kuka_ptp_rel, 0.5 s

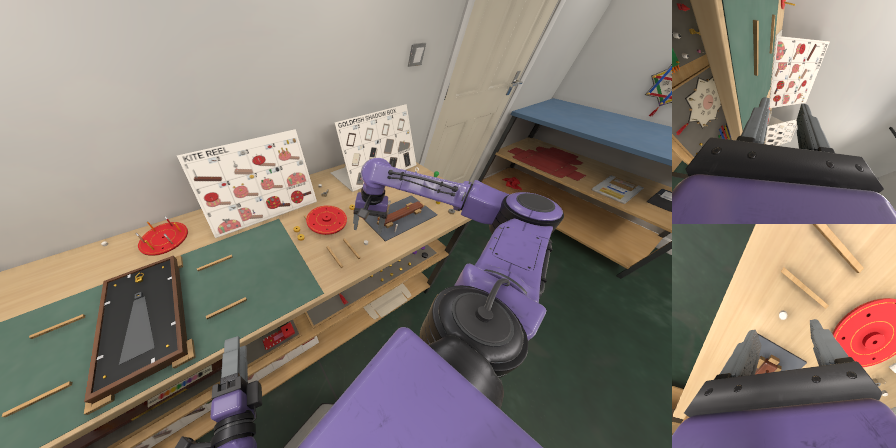R joints 86 92 89 104 -58 -103 100, 421 -494 84, 0 1 -100, 83 56 0, 70. L joints 59 37 63 137 -79 101 158, 368 0 89, 90 -42 -8, 8 -3 100, 40. Torso joints 708. Base. Head -43 45. Camera 110 -56 625, 52 -48 -71, -68 -73 0

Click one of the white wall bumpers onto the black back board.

R: PTP_REL {A1 -0.04, A2 -0.15, A3 -0.36, A4 -0.09, A5 -0.33, A6 0.51, A7 -0.15}
L: PTP_REL {A1 0.03, A2 -0.02, A3 0.02, A4 -0.04, A5 0.09, A6 -0.05, A7 0.05}
